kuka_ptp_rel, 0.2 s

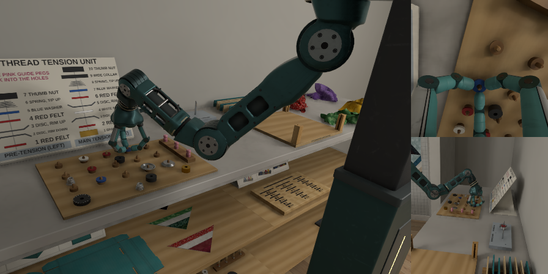R joints -33 33 89 -25 -90 -146, 532 239 15, 0 0 -100, -99 14 0, 20, tips 0 -19 136, 16 9 136, -15 9 136. Torso joints 616. Base. Camera -279 596 431, 71 -59 -37, -61 -79 9

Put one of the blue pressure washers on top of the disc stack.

PTP_REL {A1 -0.04, A2 0.62, A3 0.88, A4 -0.03, A5 -1.36, A6 -0.60}
GRIP(4.6)
